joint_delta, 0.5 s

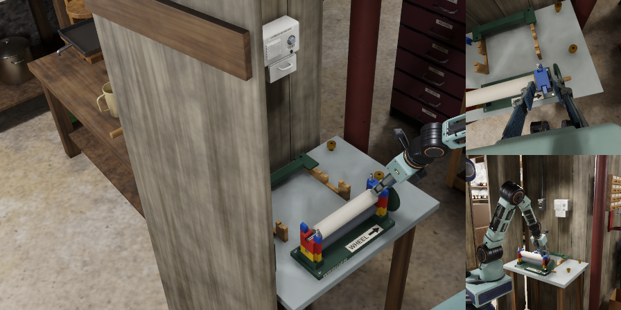R joints 83 28 90 136 -62 26 44, 466 -7 913, 46 7 -88, 15 -99 -1, 43. Torso joints 269. Base. Camera -433 871 2114, 69 -32 -65, -48 -87 -8

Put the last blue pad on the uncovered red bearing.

R537515554488531537471501 B500500500
